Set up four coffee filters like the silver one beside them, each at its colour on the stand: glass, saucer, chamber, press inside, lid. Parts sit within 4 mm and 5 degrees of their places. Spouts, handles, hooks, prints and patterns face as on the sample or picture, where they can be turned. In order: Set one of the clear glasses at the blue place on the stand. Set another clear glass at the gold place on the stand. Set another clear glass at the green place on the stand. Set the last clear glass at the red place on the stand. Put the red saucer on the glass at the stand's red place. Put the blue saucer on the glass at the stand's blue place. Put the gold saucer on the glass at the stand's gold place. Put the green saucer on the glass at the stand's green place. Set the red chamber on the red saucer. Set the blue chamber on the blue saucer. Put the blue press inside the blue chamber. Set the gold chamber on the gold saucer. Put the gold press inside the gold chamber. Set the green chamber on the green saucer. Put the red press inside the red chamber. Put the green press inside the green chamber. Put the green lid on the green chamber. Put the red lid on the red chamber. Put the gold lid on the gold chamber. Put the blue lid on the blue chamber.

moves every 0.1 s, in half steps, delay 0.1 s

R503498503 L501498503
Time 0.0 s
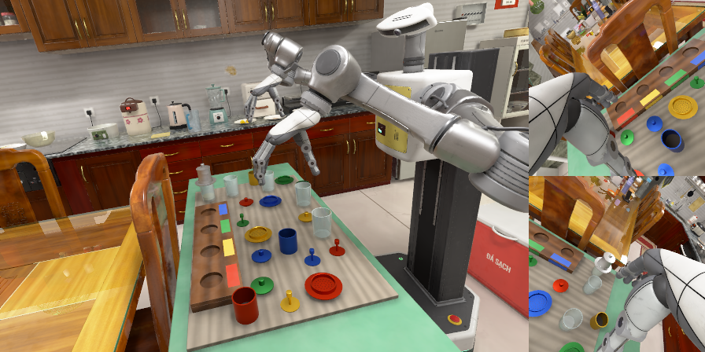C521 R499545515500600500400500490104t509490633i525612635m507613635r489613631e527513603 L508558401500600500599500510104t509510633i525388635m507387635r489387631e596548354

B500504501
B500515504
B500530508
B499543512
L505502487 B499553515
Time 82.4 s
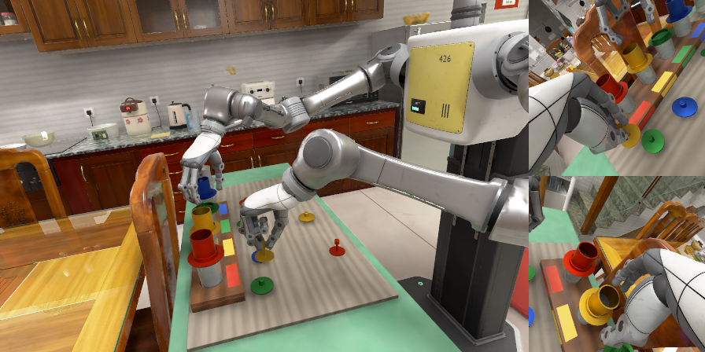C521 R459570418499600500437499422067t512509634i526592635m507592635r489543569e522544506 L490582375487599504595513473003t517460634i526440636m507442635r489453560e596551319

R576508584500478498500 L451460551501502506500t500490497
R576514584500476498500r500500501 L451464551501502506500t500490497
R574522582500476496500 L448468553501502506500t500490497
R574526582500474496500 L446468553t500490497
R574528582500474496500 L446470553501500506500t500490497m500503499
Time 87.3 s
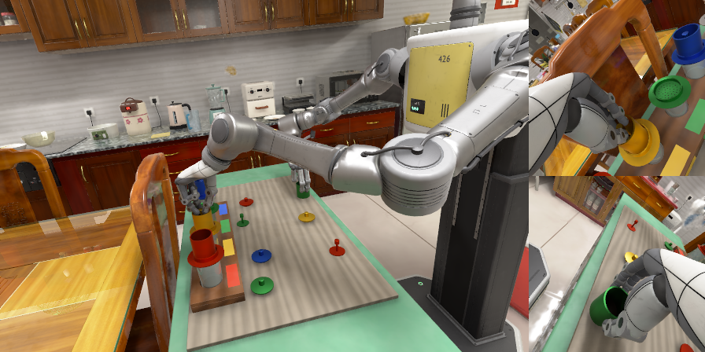C521 R525607491500600500506500400042t514521634i526579635m507578635r489545562e571559588 L452579410491600503595509469003t517460634i526440635m507442635r489453560e556546355

Rt500512498r500502499 Lt500501500i500499500m500499500
Rt500512498
Rt500512498 Lt500501500i500499500m500498500
Rt500511498 Li500498500m500498500
Rt500511498 Lt499503500i500496500m500496500
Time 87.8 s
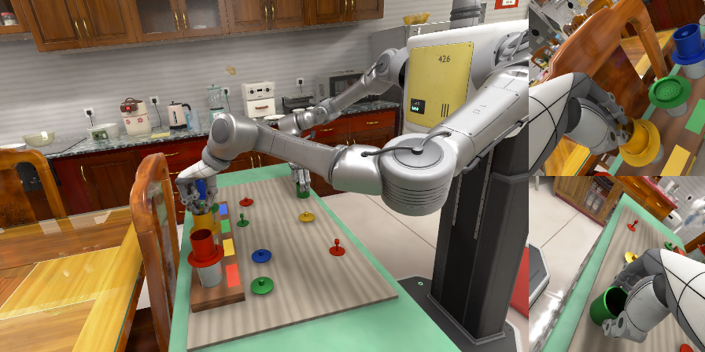C521 R525607491500600500506500400042t514520634i526579635m507578635r489547560e571559588 L453579410491600503595509469006t517461634i526439636m507440635r489453560e556546355

Rt500512498 Lt499504500
Rt500512498 Li500496500m500496500
Rt500512498 Lt499505501
R502492500t500511498 L502494498m500497501
R502480500t500511498 L502486500t499506502
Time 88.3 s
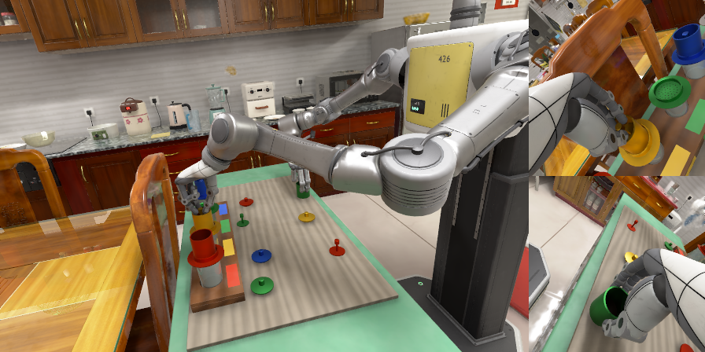C521 R525607491500600500506500400042t514520634i526579635m507578635r489547560e571559588 L452579410491600503595509469008t517461633i526437635m507438634r489453560e556546355

R502470498t500512499e492494499 L504478500t499503501i500498501r500504511
R502470498t500512499 L504478498t500497499i499501500m500500501r500503510
R502478498t500512498 L504482498t500493498i499504499m500502500r500501504
R502488498t500512498 Lt500494498i499504499m500501499r500500497
Rt500512498 Lt499504502i501498501m500497501r500501503
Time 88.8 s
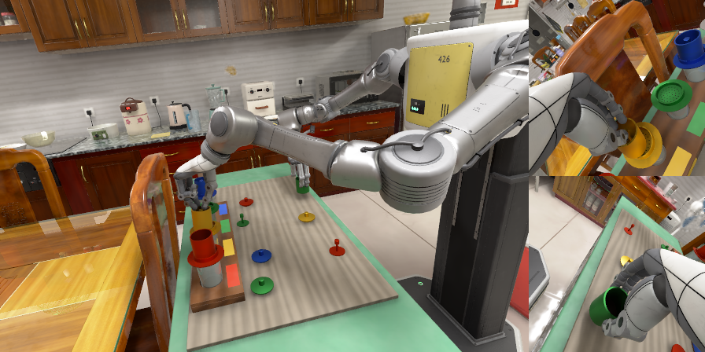C521 R525602491500600500506500400042t514520634i526579635m507578635r489547560e570557588 L453576410491600503595509469005t517459633i525437635m507438635r489456569e555544355

Rt500511498 L502500498
Rt500511498 Lt499506502r500500504
Rt500512498 Li500499500m500499500
R504496498t500512498 L504496498t500501500
R502484498t500512498 L504488498t499504500i500496500m500496500
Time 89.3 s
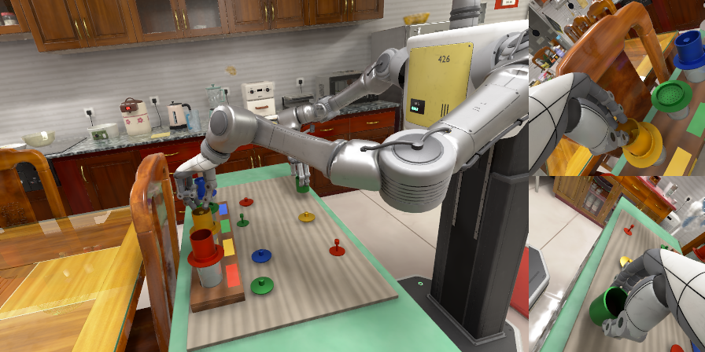C521 R525601491500600500506500400042t514520634i526579635m507578635r489547560e570557588 L453575410491600503595509469012t516463634i526435635m507435635r489457571e555544355

R500468498t500512498 L510480499t499507500i500494500m500493500
R489454491500504500500t499512498 L526482497500502500500
R476444481500510500500t499512498 L547492495500504500500i500497500m500497500
R453444463500516500500t499512498 L569504491500512500500
R433448451500522500500t499512498 L585514491500520500500
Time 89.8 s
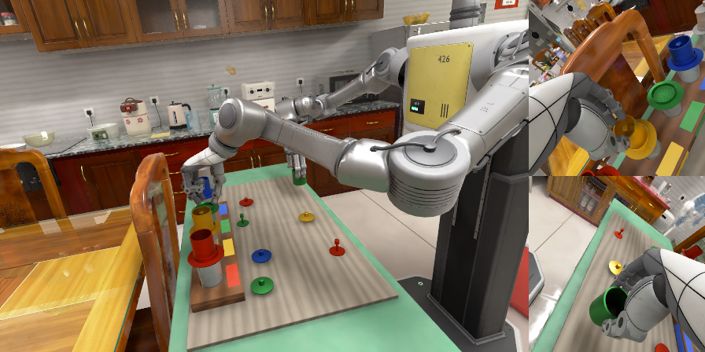C521 R521591489500600500501500400042t514520634i526579635m507578635r489547560e566553588 L459573410491600503594510467025t515470634i526429635m507429635r489457571e558544351

R419458442500528500500t499512498 L595522492500526498500
R414466439500532500500t499512498 L599528492500528498500
R412474439500534500500t499512498 L601530492500532498500
R412478439500534502500t499512498 L599532492502534498500e560506444
R412480437500536502500t499512498 L597532494502536498500
